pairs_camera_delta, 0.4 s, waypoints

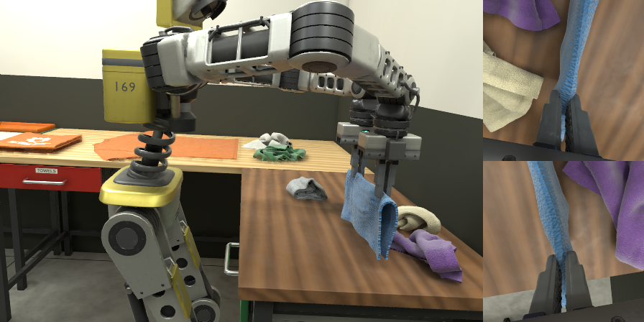R 293 64 813, -4 97 23, 100 3 3, 6. L 287 29 969, -5 97 22, -100 -4 -4, 6. Base. Camera 1184, 5 -97 -22

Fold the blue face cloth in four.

R: position x=-11 y=+13 z=+2 rotation rx=+0.0 ry=+0.6 rz=-2.6 grip=+1 | L: position x=-12 y=+13 z=+3 rotation rx=+0.0 ry=+0.6 rz=-2.6 grip=+1 | base forward=+0 left=+0 turn_left=+0.0
